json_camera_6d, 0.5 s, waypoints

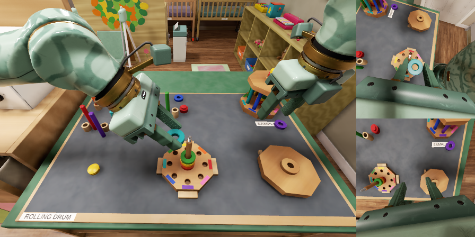R 215 -16 344, -5 56 82, 98 -14 15, 51. L -7 32 312, 61 55 57, -1 72 -69, 39. Base. Head 0 46. Camera 440, 0 -69 -73
{"right": {"position": [0.215, -0.016, 0.344], "rotation": [-0.202, -0.814, 0.545, 0.978, -0.142, 0.151], "gripper": 0.051}, "left": {"position": [-0.007, 0.032, 0.312], "rotation": [0.792, -0.419, -0.445, -0.008, 0.721, -0.693], "gripper": 0.039}, "base": [0.000, 0.000, 0.000], "head": [0.000, 0.811]}

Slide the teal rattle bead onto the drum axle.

{"right": {"position": [0.226, -0.010, 0.355], "rotation": [-0.204, -0.801, 0.564, 0.979, -0.149, 0.142], "gripper": 0.051}, "left": {"position": [0.025, 0.024, 0.331], "rotation": [0.783, -0.480, -0.395, 0.097, 0.722, -0.685], "gripper": 0.029}, "base": [0.000, 0.000, 0.000], "head": [0.000, 0.811]}
